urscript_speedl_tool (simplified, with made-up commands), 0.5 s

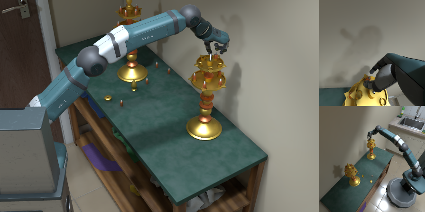R 213 881 1361, -1 95 31, 100 0 4, 14, tips 15 28 124, 15 71 125, 7 44 71. Base. Camera 1253, 0 65 76, 100 0 0

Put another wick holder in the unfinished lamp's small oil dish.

speedl(in_tool([0.064, -0.134, 0.023, 0.02, -0.05, -0.24]), a=5)
rq_move(223)
set_thumb([0.000, 0.000, 0.000])
set_index([0.002, -0.003, 0.000])
set_middle([0.001, 0.000, 0.003])
set_base([0.000, 0.000, 0.000])
